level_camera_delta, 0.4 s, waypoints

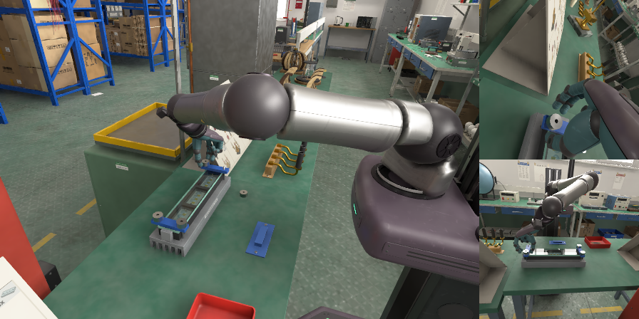R -91 460 803, 0 100 -1, 50 1 86, 37, tips 15 21 124, 24 73 126, 6 74 126, -10 40 66, -21 39 59. Base. Camera 1376, 2 49 87, 100 -4 0

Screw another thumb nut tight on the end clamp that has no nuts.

R502500500502420501501t500500500i500500500m500500500r500500500l500500499 B500500500
